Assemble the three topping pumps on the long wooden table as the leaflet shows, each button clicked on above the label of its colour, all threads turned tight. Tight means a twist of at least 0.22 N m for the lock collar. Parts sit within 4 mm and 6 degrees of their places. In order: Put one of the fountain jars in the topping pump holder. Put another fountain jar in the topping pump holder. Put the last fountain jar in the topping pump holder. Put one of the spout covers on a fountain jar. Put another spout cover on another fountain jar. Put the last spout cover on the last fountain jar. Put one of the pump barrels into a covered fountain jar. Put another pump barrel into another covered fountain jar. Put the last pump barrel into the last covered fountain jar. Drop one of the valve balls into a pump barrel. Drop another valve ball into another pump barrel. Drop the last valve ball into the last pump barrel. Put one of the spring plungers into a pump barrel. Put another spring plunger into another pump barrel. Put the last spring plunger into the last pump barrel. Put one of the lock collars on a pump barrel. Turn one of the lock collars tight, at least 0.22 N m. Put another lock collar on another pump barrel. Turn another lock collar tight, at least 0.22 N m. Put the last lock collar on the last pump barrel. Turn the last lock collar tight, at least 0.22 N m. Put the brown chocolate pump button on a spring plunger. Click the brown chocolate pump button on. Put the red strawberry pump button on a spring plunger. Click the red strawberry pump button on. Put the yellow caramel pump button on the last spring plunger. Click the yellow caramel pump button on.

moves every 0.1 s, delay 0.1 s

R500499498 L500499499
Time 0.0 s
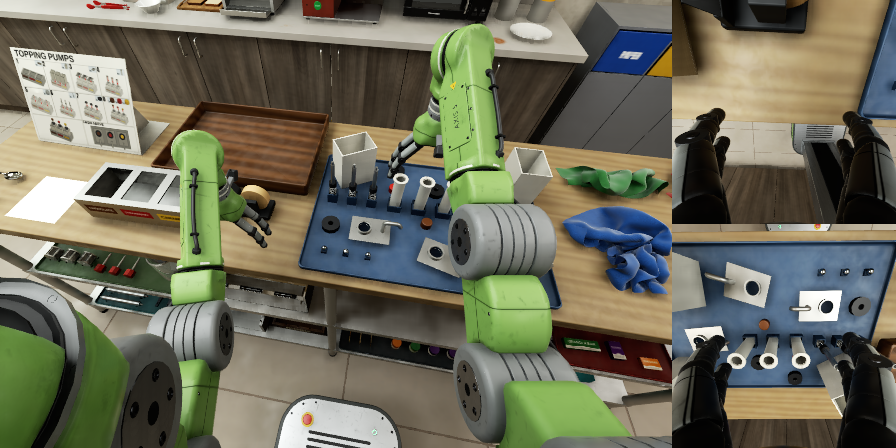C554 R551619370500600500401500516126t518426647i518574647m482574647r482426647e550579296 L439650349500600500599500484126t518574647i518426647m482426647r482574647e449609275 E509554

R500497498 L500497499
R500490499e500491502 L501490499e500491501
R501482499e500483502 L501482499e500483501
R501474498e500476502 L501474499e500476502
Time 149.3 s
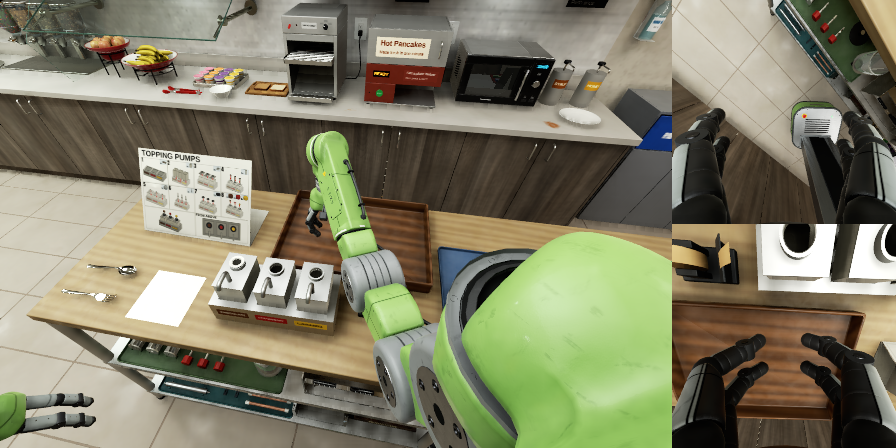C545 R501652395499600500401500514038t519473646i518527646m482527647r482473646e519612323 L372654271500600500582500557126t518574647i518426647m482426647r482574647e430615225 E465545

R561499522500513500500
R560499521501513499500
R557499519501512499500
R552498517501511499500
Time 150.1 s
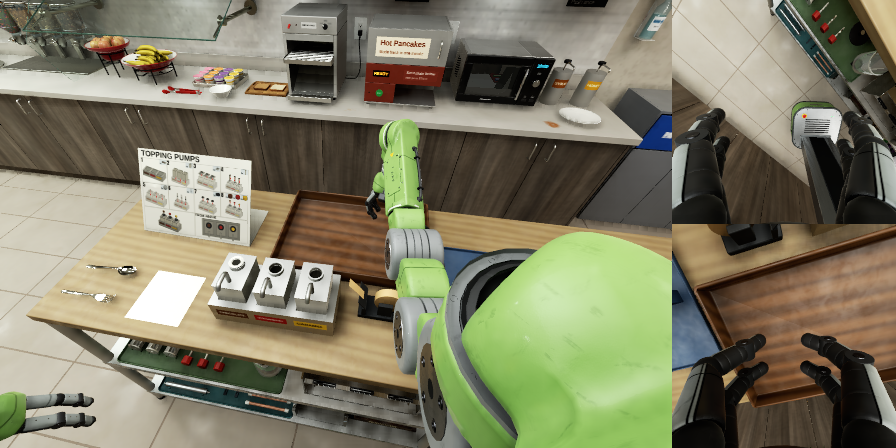C545 R539652409499600500409499541038t519473646i518527646m482527647r482473646e536607333 L372654271500600500582500557126t518574647i518426647m482426647r482574647e430615225 E465545

R504498500501501499500
hold
R500499498
hold
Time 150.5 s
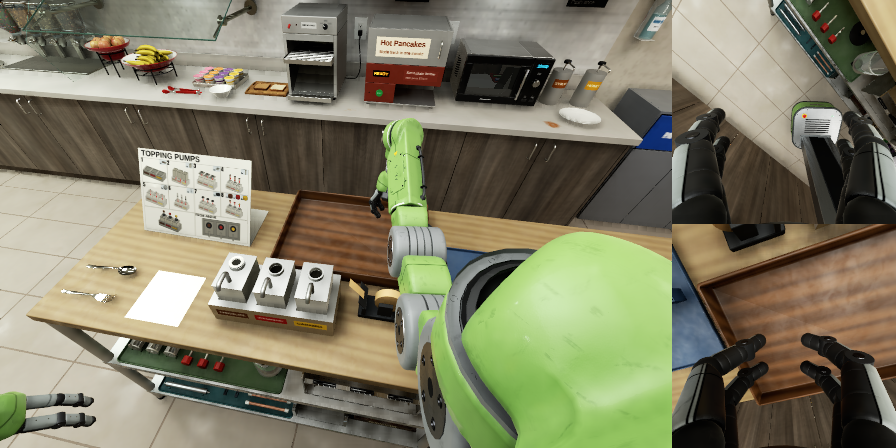C545 R540652409500600500409500542038t519473646i518527646m482527647r482473646e537607334 L372654271500600500582500557126t518574647i518426647m482426647r482574647e430615225 E465545

B499499500
B493494500
B481485499
B471477498
B468475498
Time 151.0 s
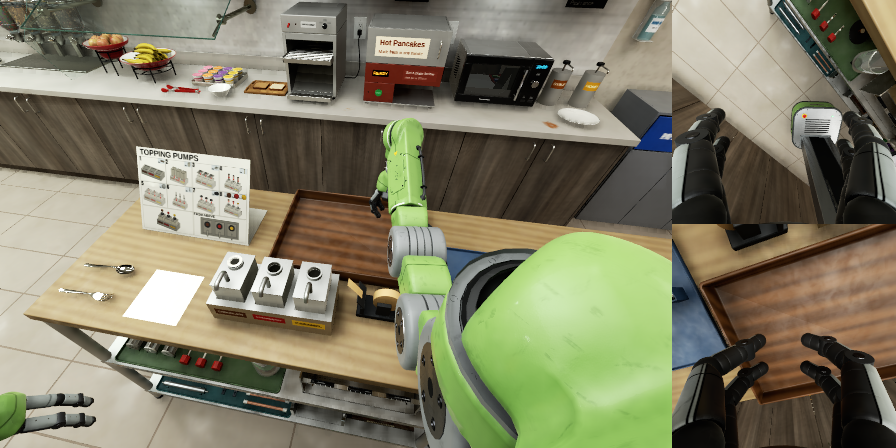C545 R542652408501600500409501541038t519473646i518527646m482527647r482473646e543607331 L374655270501600500582500557126t518574647i518426647m482426647r482574647e436615223 E465545

B476481498
B488490499
hold
hold
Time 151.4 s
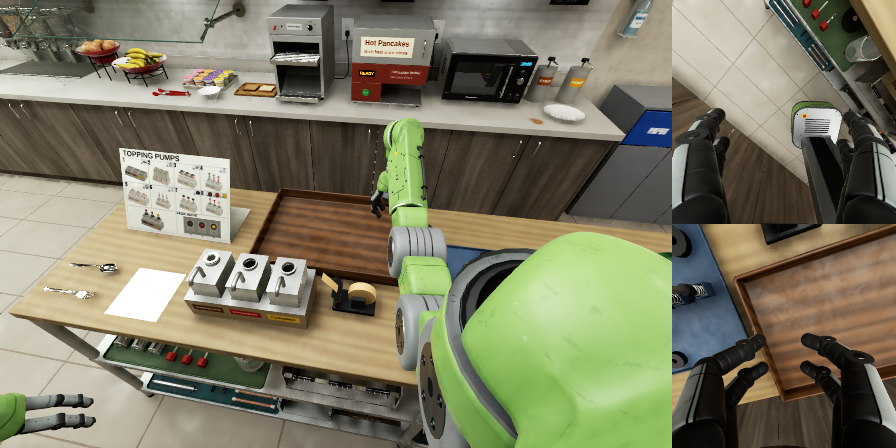C545 R538652410498600501409498542038t519473646i518527646m482527647r482473646e530607336 L369652272498600500582501557126t518574647i518426647m482426647r482574647e424615227 E465545

hold
hold
hold
hold
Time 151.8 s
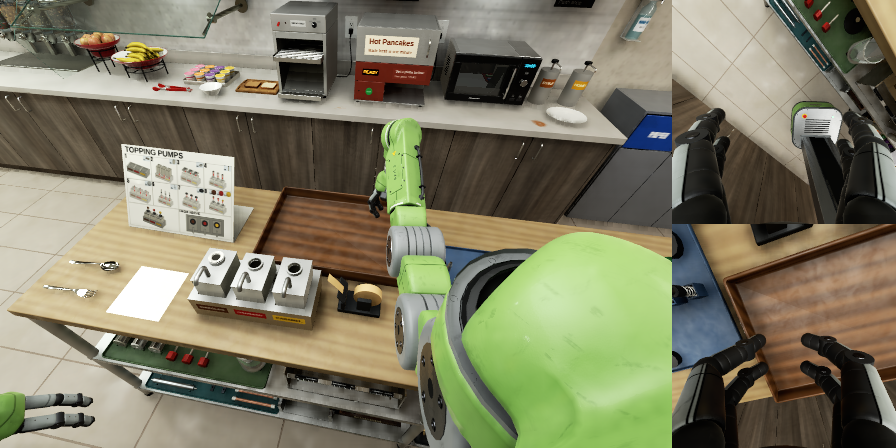C545 R541652409501600500409501541038t519473646i518527646m482527647r482473646e540607333 L373655270501600500582500557126t518574647i518426647m482426647r482574647e434615224 E465545

hold
hold
hold
R497499499t500499500i500501500m500501500r500499500
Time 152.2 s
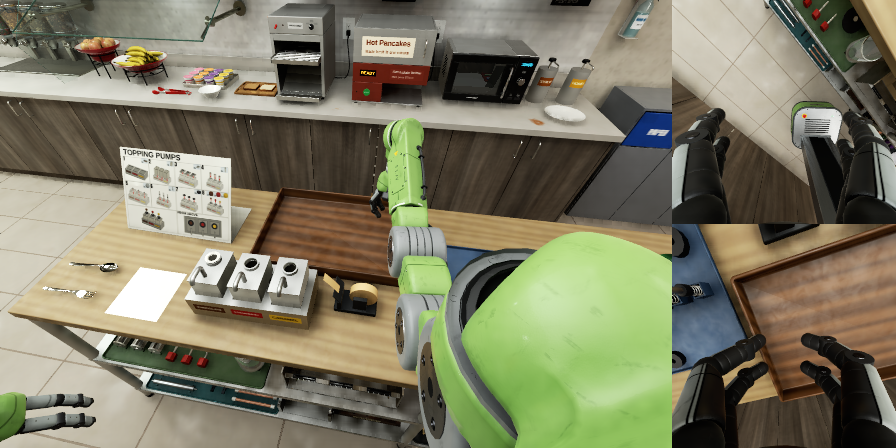C545 R539652410499600500409499542038t519473646i518527646m482527647r482473646e535607334 L371654271499600500582501557126t518574647i518426647m482426647r482574647e428615226 E465545

R511499492500503500500t500498500i500502500m500502500r500498500
R527498485500506500500
R543498478500509500500
R552499474500511500500
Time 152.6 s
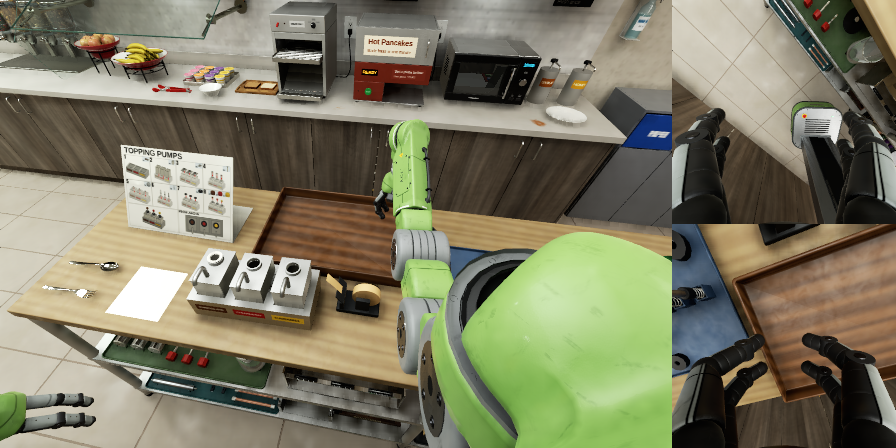C545 R548652406500600500411500546042t519471646i518529646m482529647r482471646e542609330 L372654271500600500582500557126t518574647i518426647m482426647r482574647e431615225 E465545

R556500472500512500500
R555500472499513499500
R556499472499513499500
R555499471499513499500
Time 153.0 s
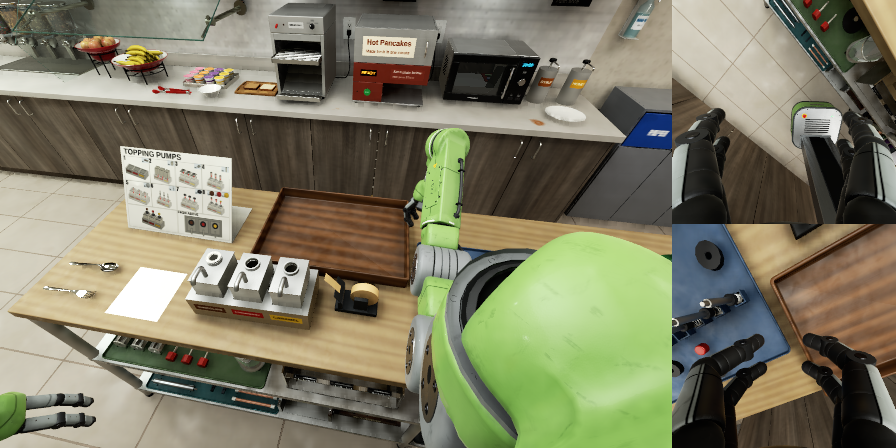C545 R569652395500600501421500561042t519471646i518529646m482529647r482471646e550613323 L372654271500600500582500557126t518574647i518426647m482426647r482574647e429615225 E465545

R557499471499513500500
R558499471499514500500
R558499470500514500500
R557499470500514499500
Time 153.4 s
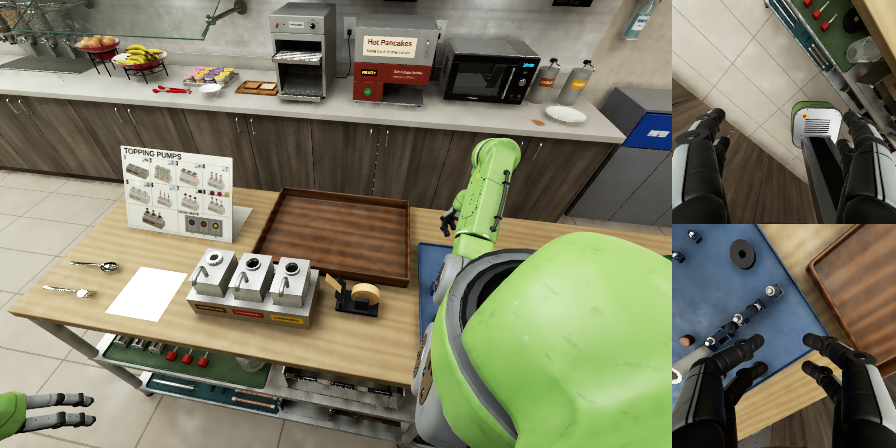C545 R593652384500600500434500575042t519471646i518529646m482529647r482471646e562613317 L372654271500600500582500557126t518574647i518426647m482426647r482574647e430615225 E465545

R557499471500513499500
R556499472500513499500
R556499471500513500500
R556499471500513500500
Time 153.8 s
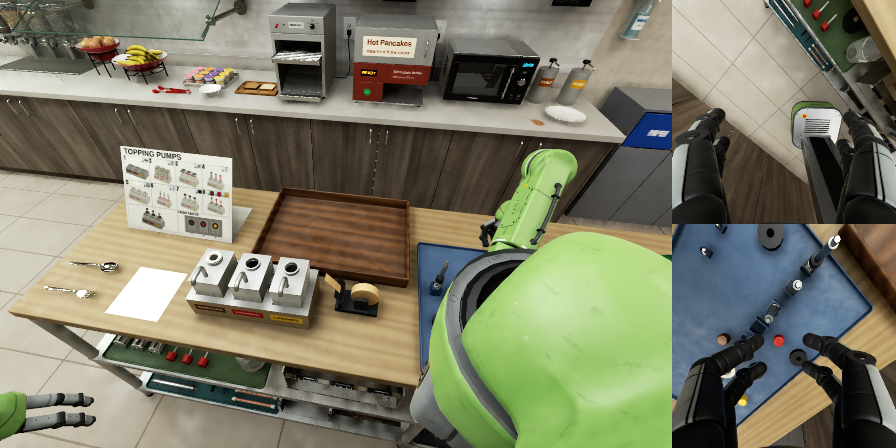C545 R616652373500600500449500586042t519471646i518529646m482529647r482471646e573612314 L372654271500600500582500557126t518574647i518426647m482426647r482574647e429615225 E465545

R553500473500511499500
R546502476500510499500
R532505482500508499500
R519507489500505499500
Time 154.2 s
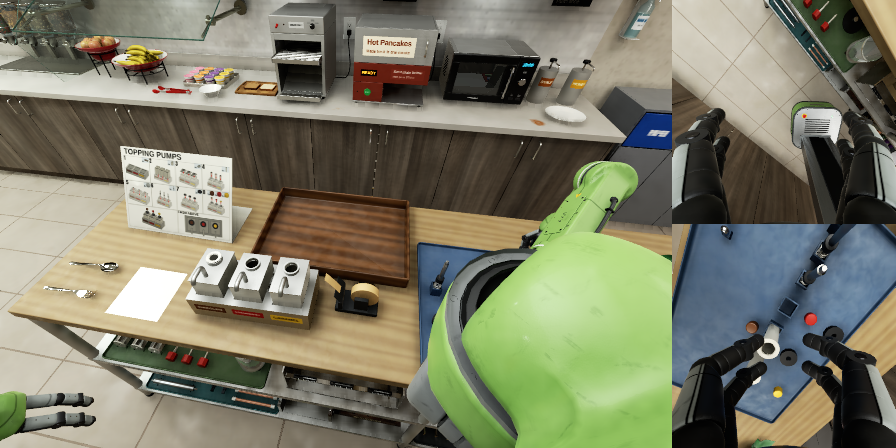C545 R636653362499600500463500593042t519471646i518529646m482529647r482471646e583609311 L372654271500600500582500557126t518574647i518426647m482426647r482574647e429615226 E465545

R507508495
R502506498
R499503499
hold
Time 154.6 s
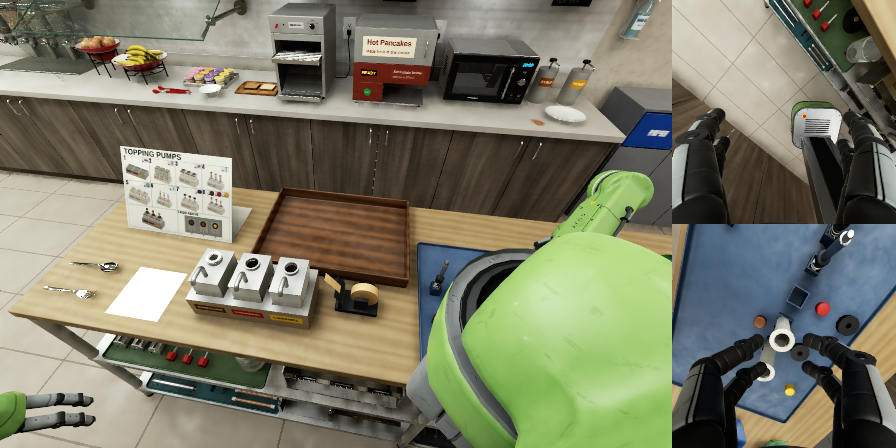C545 R640656361500600499466501594042t519471646i518529646m482529647r482471646e584610310 L371654271500600500582500557126t518574647i518426647m482426647r482574647e429615226 E465545

hold
hold
hold
hold
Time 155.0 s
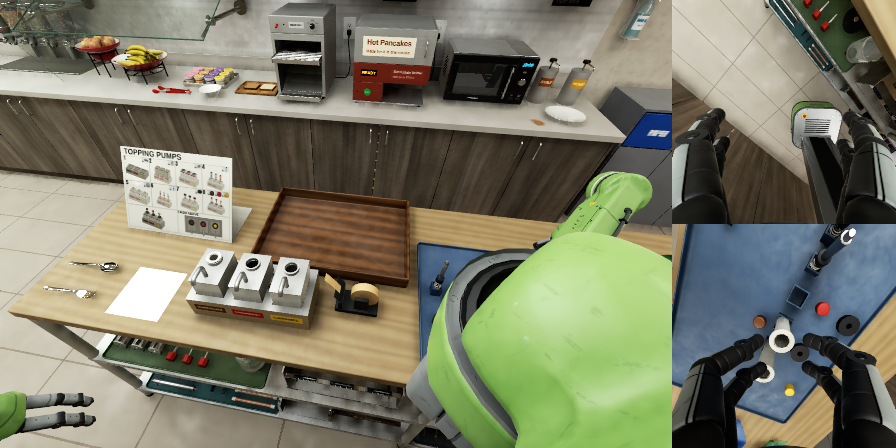C545 R640656361500600499466501594042t519471646i518529646m482529647r482471646e584610310 L372654271500600500582500557126t518574647i518426647m482426647r482574647e429615226 E465545

hold
hold
R499498498
hold
R499499498
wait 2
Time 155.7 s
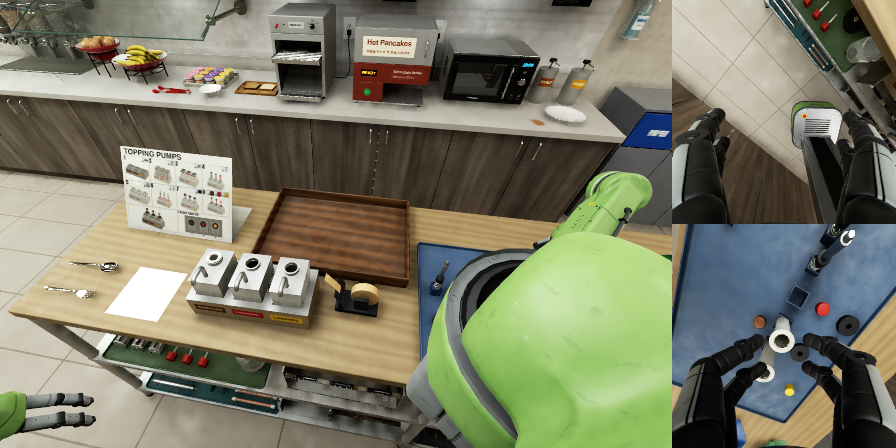C545 R639656361500600500466501594042t519471646i518529646m482529647r482471646e584610310 L372654271500600500582500557126t518574647i518426647m482426647r482574647e429615226 E465545

hold
R503509497
R505520496
R504527497
R502527498501500500500
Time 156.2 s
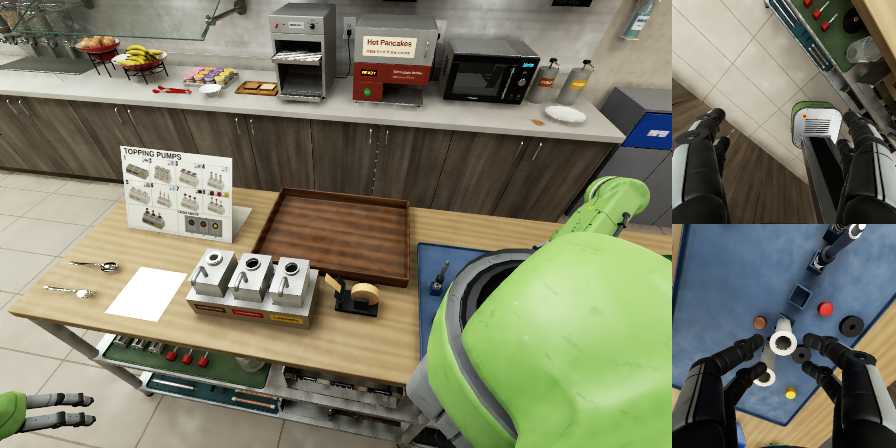C545 R641661360500600499466501594042t519471646i518529646m482529647r482471646e584612310 L372654271500600500582500557126t518574647i518426647m482426647r482574647e429615226 E465545

R500522498
R499515498
R500508499
R499504499
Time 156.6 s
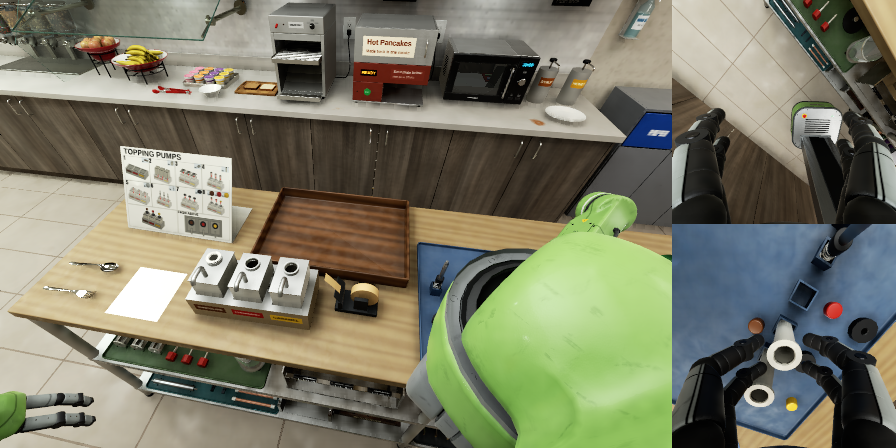C545 R641670360500600500466500594042t519471646i518529646m482529647r482471646e583615309 L371654271500600500582500557126t518574647i518426647m482426647r482574647e429615225 E465545

R500500499
hold
R500499498
hold
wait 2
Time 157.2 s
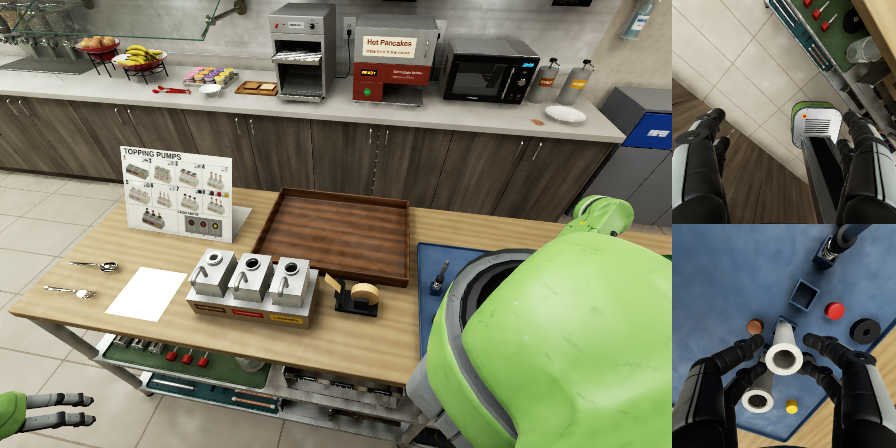C545 R641671360500600500466500594042t519471646i518529646m482529647r482471646e583615309 L372654271500600500582500557126t518574647i518426647m482426647r482574647e429615226 E465545

Rt500505500i500495500m500494500r500505500
Rt500511500i500490500m500489500r500511500
Rt500512500i500489500m500488500r500512500
Rt500510500i500489500m500489500r500511500
Rt500503499i500495499m500494498r500505498
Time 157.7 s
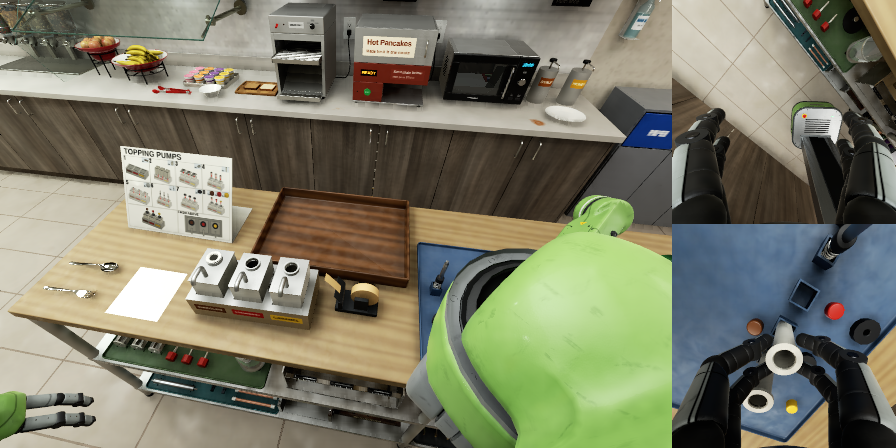C545 R641671360500600500466500594019t519483646i518518646m482518647r482482647e583615309 L372654271500600500582500557126t518574647i518426647m482426647r482574647e429615226 E465545

Rt500501500i500499500m500498500r500501500
Rt500501500i500499500m500498500r500501500
Rt500507498i500492498m500492498r500508498
Rt500511496i500484494m500483493r500516494
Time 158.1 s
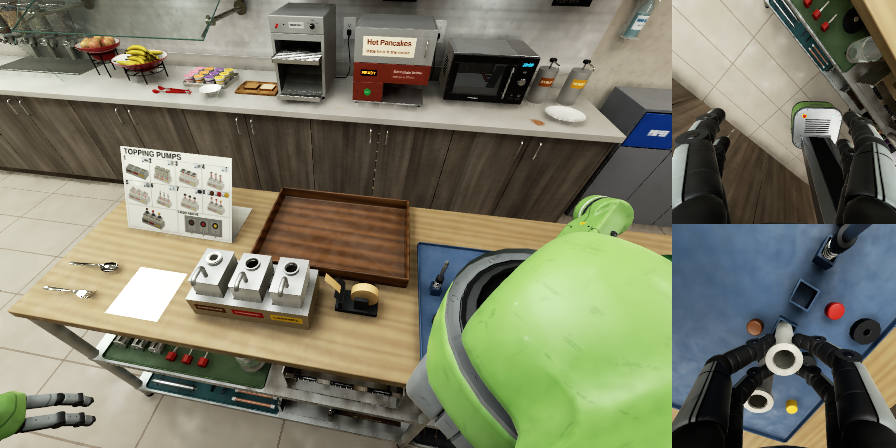C545 R641671360500600500466500594014t519485646i518515646m482515647r482485646e583615309 L372654271500600500582500557126t518574647i518426647m482426647r482574647e429615226 E465545

Rt500513494i500482492m500480491r500519492
Rt500510496i500486494m500483492r500515493
Rt499507497i500490496m500486494r500513494
R499491499i500491497m500488495r500512495
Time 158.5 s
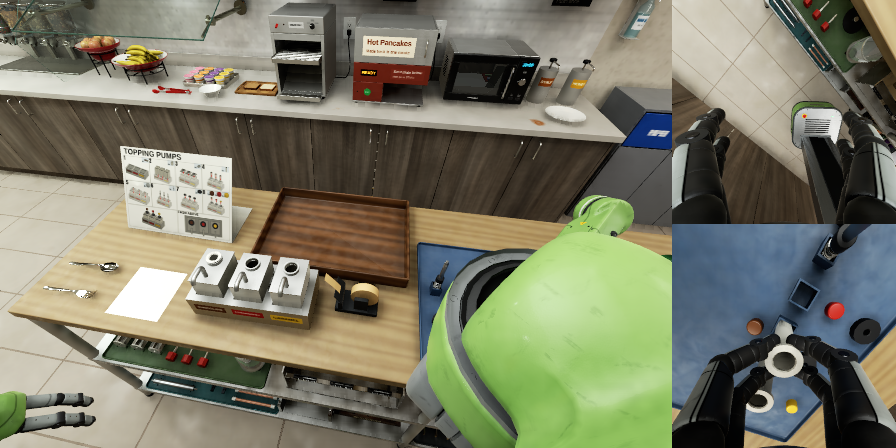C545 R641671360500600500466500594005t519489645i518510644m482511645r482488645e583615309 L371654271500600500582500557126t518574647i518426647m482426647r482574647e429615225 E465545

R499478498t499505498i500492497r500511496
R500461498i500492497m500489496r500510496
R500447498i500493497
R500436499t500504499m500490496r500509497
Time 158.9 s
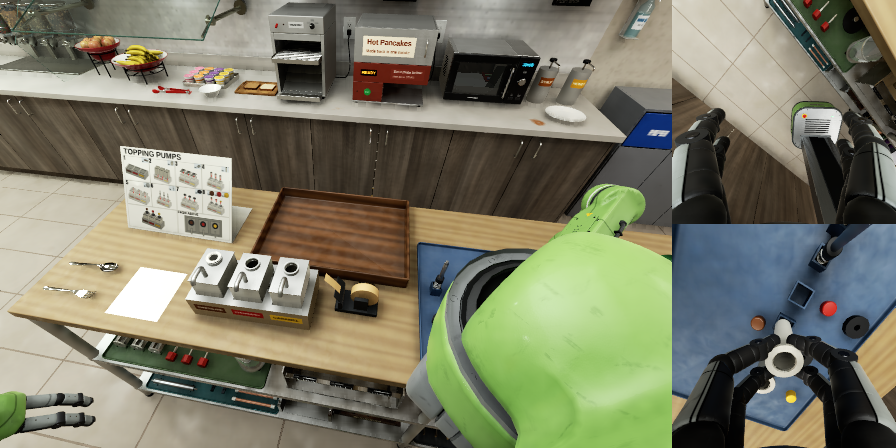C545 R641657360500600500466500594006t519489645i518511644m482512646r482488645e584611310 L371654271500600500582500557126t518574647i518426647m482426647r482574647e429615225 E465545

R500432499i500494498
R497431501m500491496r500508497
R493432504499498501500t499503499i500496499r500508497
R482440511499495501500t499502499i500497499m500493497r500506498
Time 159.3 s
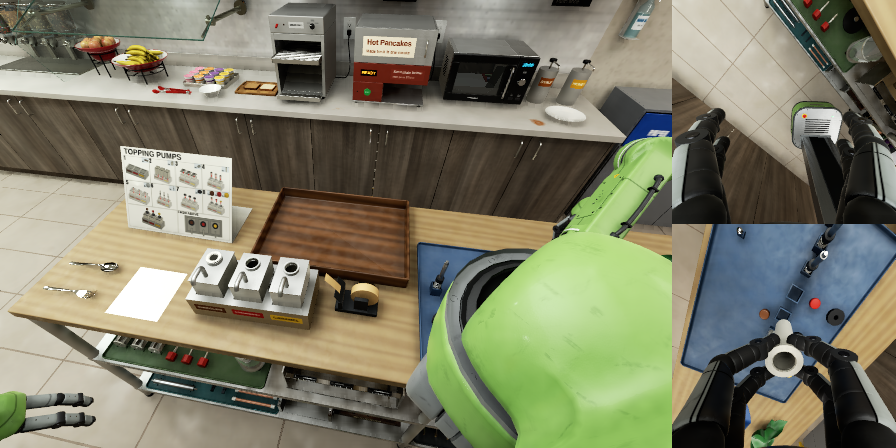C545 R640634361501600501466500594006t519489645i518511645m482512645r482488645e586599312 L371654271500600500582500557126t518574647i518426647m482426647r482574647e429615226 E465545

R468452521500492500500m500494498r500505498
R455468530500489500500t499501499i500498499m500495498
R448484536499487500500
R445494537499486501500t500503499i500497499m500493497r500506498
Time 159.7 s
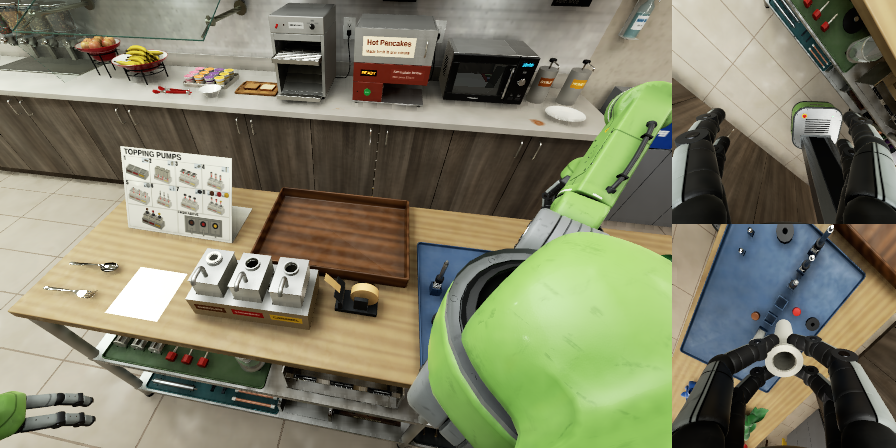C545 R624617373501600500452500588008t518487645i518511645m482512646r482488645e577582318 L371654271500600500582500557126t518574647i518426647m482426647r482574647e429615226 E465545

R443499536500486501500t500505499i500494498m500490496r500509497
R443499533501486501500t500507498i500492497m500487495r500511496
R442499530501486501500t500506498m500488495
R440498527500486500500t500504498i500494498m500490496r500508497
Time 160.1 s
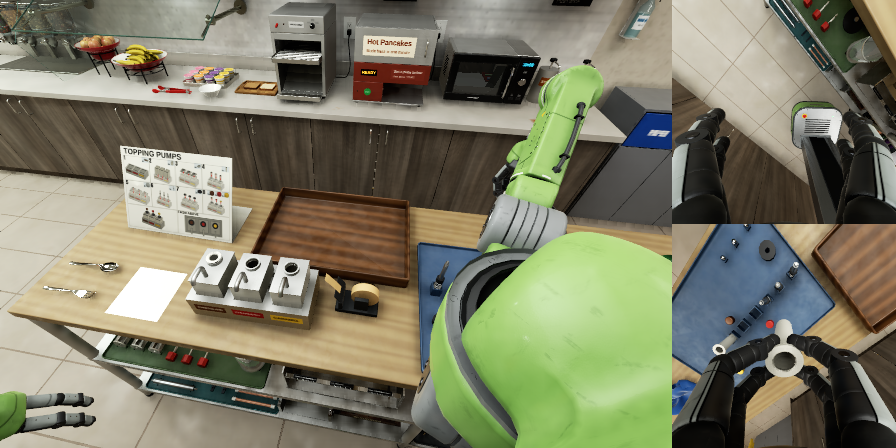C545 R601617387500600500436500577006t519489645i518511645m482512645r482488645e566582324 L372654271500600500582500557126t518574647i518426647m482426647r482574647e429615225 E465545

R439498526500486500500t499502499i500496499m500493497r500506498
R437499524500486501500t499501499i500498499m500495498r500504498
R437499521501486501500i500499499
R435499517500486500500
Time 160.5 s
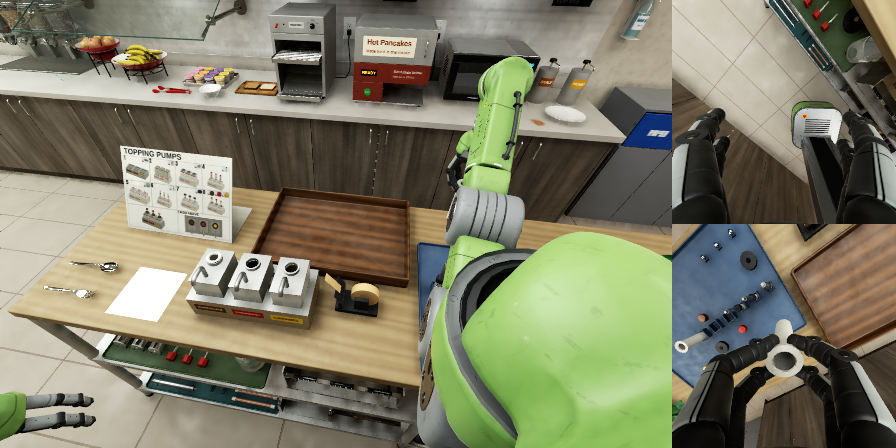C545 R575617398500600500422500562008t519488645i518512645m482512646r482488645e554582329 L372654271500600500582500557126t518574647i518426647m482426647r482574647e430615225 E465545

R435498514500486500500t500504498i500496498m500491496r500508497
R434498510500486501500t500506498i500492497m500488495r500511496
R434498507501485501500t500507498i500490497m500486494r500513495
R433499503501485501500t500507497i500490496m500485493r500513494
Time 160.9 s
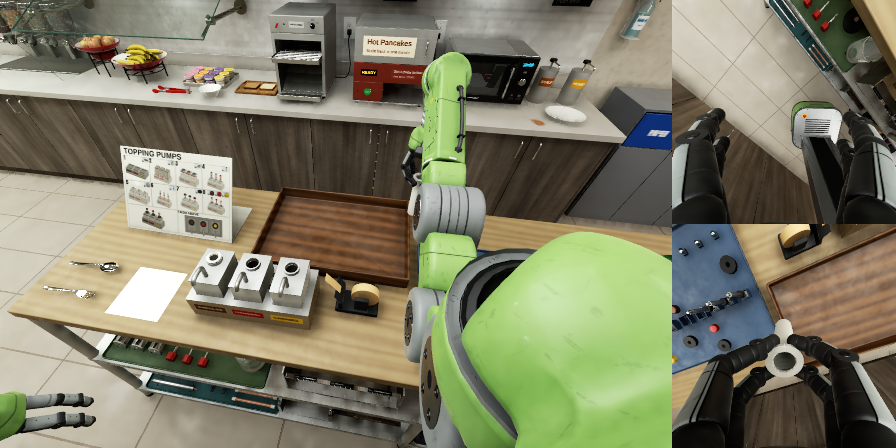C545 R549617404500600500411500545006t519489645i518511644m482512645r482489645e541582332 L372654271500600500582500557126t518574647i518426647m482426647r482574647e430615225 E465545

R433498500500486501500i500491497m500487495r500512495
R433498496500486500500t499505498i500493497m500489495r500510496
R433498494500486500500t499503499i500494498m500491496r500508497
R433499490500486501500
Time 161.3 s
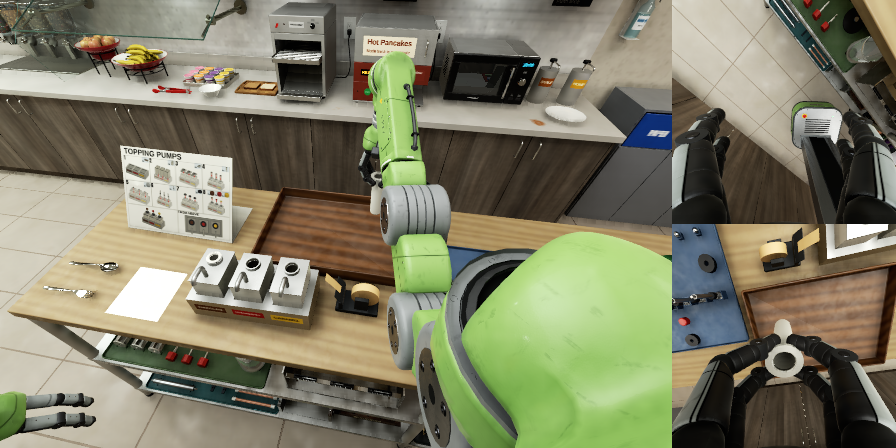C545 R521616403501600500403501526006t519489645i518511644m482511645r482489645e527581331 L372654271500600500582500557126t518574647i518426647m482426647r482574647e430615225 E465545

R434499486500486501500i500495499m500492497
R436499483500486501500t499503499i500496499r500507498
R437499480500486500500r500506498
R437499477500486500500t499502499m500493497
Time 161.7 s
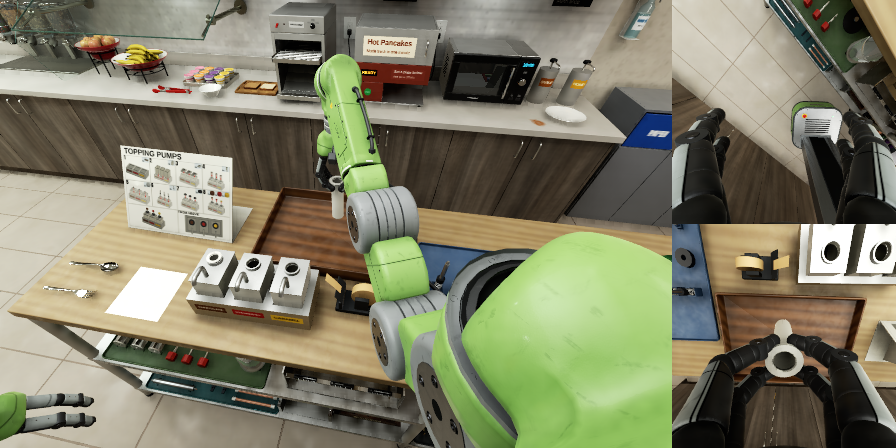C545 R494616398501600500400501506007t519488645i518511645m482511645r482488645e515581328 L372654271500600500582500557126t518574647i518426647m482426647r482574647e430615225 E465545

R438499474500486501500i500497499r500505498
R439499471500485501500t500502499i500498499m500494498
R441498468500485501500
R443499465500486501500i500497499m500493497
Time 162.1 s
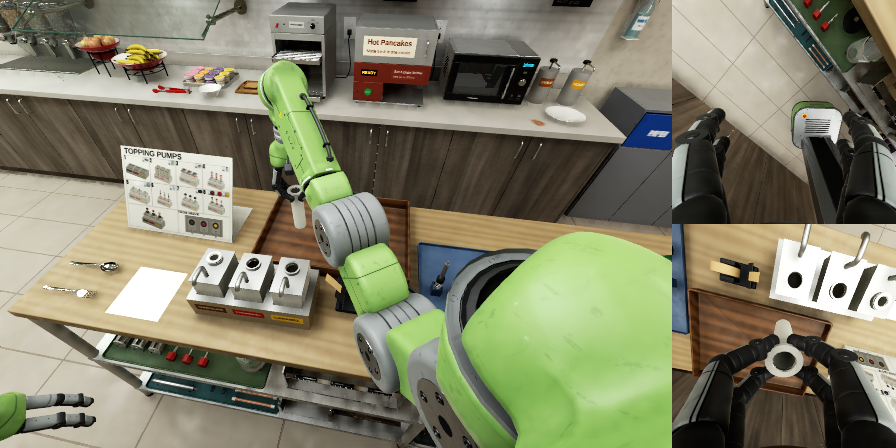C545 R469616387500600500401500485008t519488645i518511645m482512646r482488645e503582323 L372654271500600500582500557126t518574647i518426647m482426647r482574647e431615225 E465545

R444500462500486501500t499503499i500496499m500492497r500507497
R449506463500487500500e476496482 Le499501501
R455514467500488500500
R468521476500491501500 L501499499
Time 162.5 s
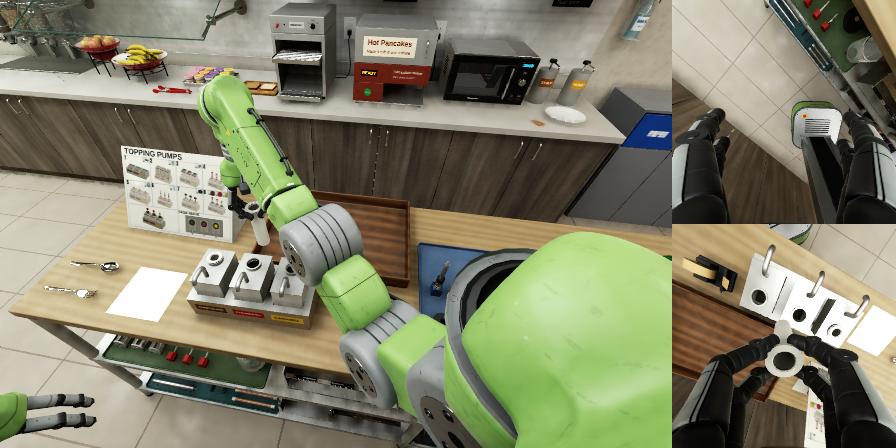C545 R448620373501600500405501467007t519488645i518511645m482512645r482489645e493582315 L372655271500600500582500557126t518574647i518426647m482426647r482574647e431616225 E465545

R485526487
R498522497
R503515500
R503507500
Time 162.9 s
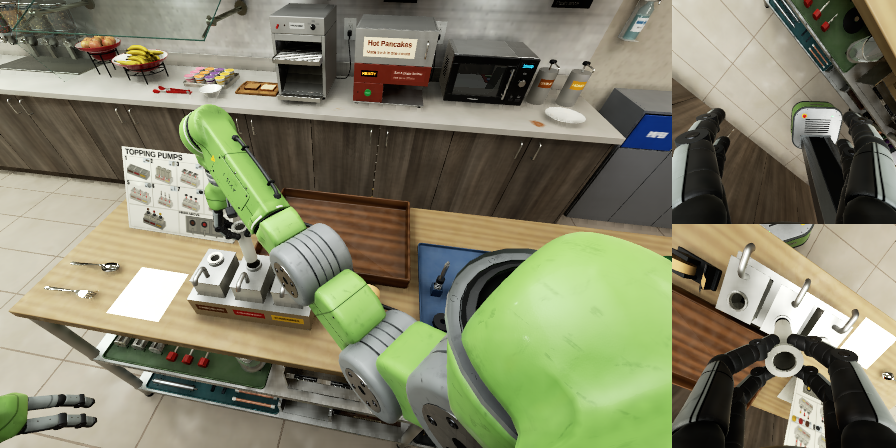C545 R443629370500600500407500464007t519488645i518511645m482512645r482489645e492590314 L372655271500600500582500557126t518574647i518426647m482426647r482574647e431616225 E465545

hold
hold
hold
hold
